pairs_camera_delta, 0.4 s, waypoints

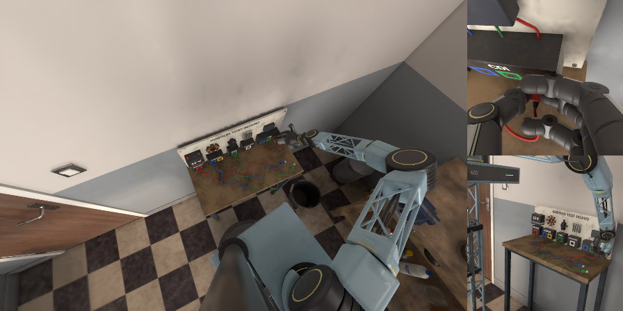R 323 -121 1227, -49 -9 87, 81 -42 41, 11, tips 0 -30 180, 30 -19 148, 0 3 170, -30 -19 147. Base. Head 56 66. Camera 1132, 0 -41 -91

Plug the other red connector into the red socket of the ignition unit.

position x=-3 y=-6 z=+3 rotation rx=+0.0 ry=+0.0 rz=+0.1 grip=-11 thumb thumb_x=+0 thumb_y=+16 thumb_z=-5 index index_x=+0 index_y=-1 index_z=-5 middle middle_x=+0 middle_y=-13 middle_z=-5 ring ring_x=+0 ring_y=+0 ring_z=+1 | base forward=+0 left=+0 turn_left=+0.0
